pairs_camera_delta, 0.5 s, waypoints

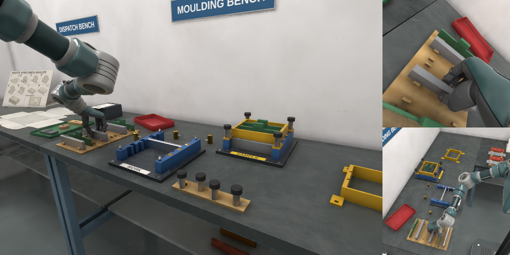R -421 27 1005, 3 95 31, 55 -28 79, 9, tips 16 33 124, 22 57 125, 4 57 125, -12 57 122, -28 56 110. Base. Camera 347, -3 -95 -30

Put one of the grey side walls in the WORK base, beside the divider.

position x=+0 y=-10 z=-3 rotation rx=+0.1 ry=-0.2 rz=-0.1 grip=-9 thumb thumb_x=+5 thumb_y=+39 thumb_z=-21 index index_x=-2 index_y=-23 index_z=-11 middle middle_x=+0 middle_y=-10 middle_z=-5 ring ring_x=+1 ring_y=-6 ring_z=-3 little little_x=+2 little_y=-4 little_z=-1 | base forward=+0 left=+0 turn_left=+0.0
